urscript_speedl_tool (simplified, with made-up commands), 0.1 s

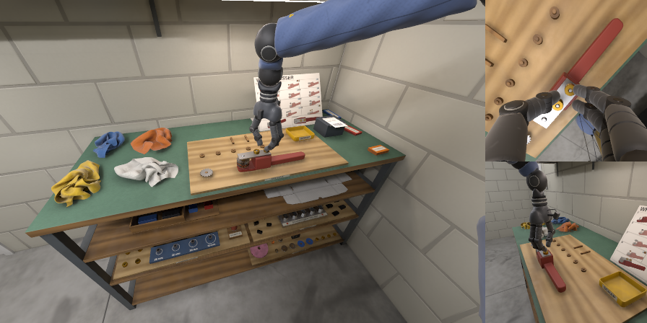R 88 391 639, 0 100 1, 76 1 -65, 22, tips 0 -22 177, 15 21 178, -15 22 178. Camera 511, 0 60 80, 100 0 0

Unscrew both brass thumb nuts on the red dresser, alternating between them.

speedl(in_tool([-0.018, -0.005, 0.004, 0.00, 0.00, 1.75]), a=5)
rq_move(217)
set_thumb([0.000, 0.000, 0.000])
set_index([0.000, 0.000, 0.000])
set_middle([0.000, 0.000, 0.000])
